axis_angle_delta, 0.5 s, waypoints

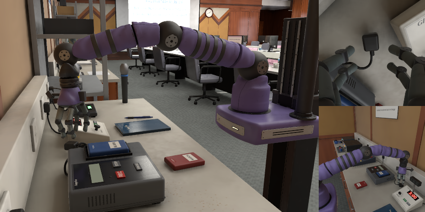R 731 -5 85, -4 3 -100, -54 -84 -1, 58, tips 18 -37 146, 18 37 147, -18 37 147, -18 -37 147. Camera 737 956 399, -29 -93 -24, -95 30 0

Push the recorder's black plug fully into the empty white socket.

position: 0.0 0.0 -4.4; rotation: -0.29 -0.57 0.77 3.2; gripper: 5.8; thumb: 0.0 0.0 0.0; index: 0.0 0.0 0.0; middle: 0.0 0.0 0.0; ring: 0.0 0.0 0.0
